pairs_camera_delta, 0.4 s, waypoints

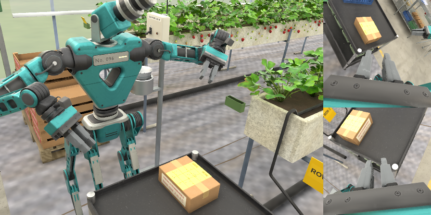R -221 114 821, 67 72 17, -34 50 -80, 20. L 173 -115 1055, -35 84 -42, -90 -43 -10, 27. Camera 1517, 5 -88 -46

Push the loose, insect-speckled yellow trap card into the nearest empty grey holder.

R: position x=+104 y=+25 z=+11 rotation rx=+2.3 ry=+1.2 rz=+9.0 | L: position x=+19 y=+84 z=-28 rotation rx=+2.0 ry=-13.0 rz=+21.5
